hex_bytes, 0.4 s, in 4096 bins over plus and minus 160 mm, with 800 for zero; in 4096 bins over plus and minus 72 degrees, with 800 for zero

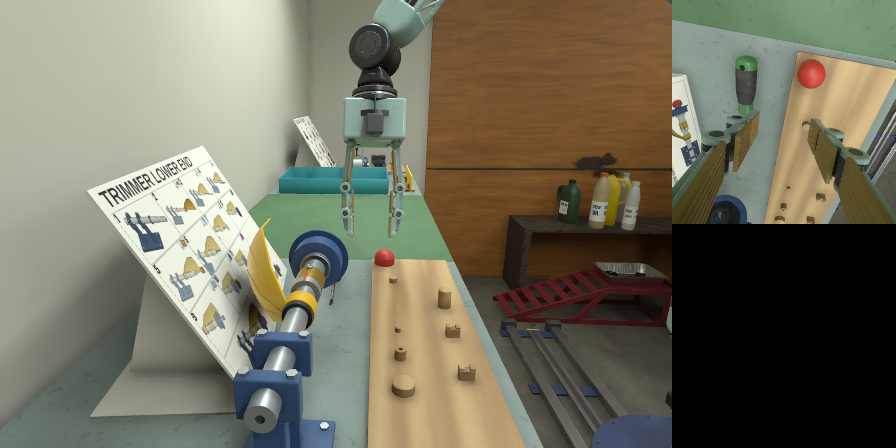R 67 239 804, -3 96 -28, 100 2 -6, 67. Base. Camera 347, 0 28 96, 100 1 0

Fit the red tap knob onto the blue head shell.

9608D37C47B0907532998800800800
